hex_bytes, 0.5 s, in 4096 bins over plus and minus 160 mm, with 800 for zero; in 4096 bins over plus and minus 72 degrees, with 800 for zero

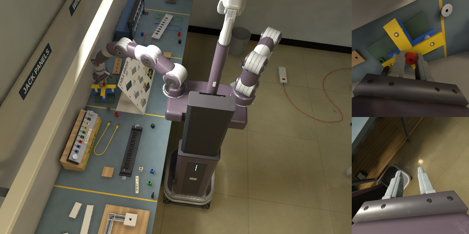R 465 1360 1230, -33 87 38, 76 1 65, 36. L -397 1445 1255, 0 100 1, -62 1 -78, 27. Base. Camera 1553, 5 82 57, 100 -6 0

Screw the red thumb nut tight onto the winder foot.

8028048038008008009D88077FB8037F67FFE7AE1B800800800
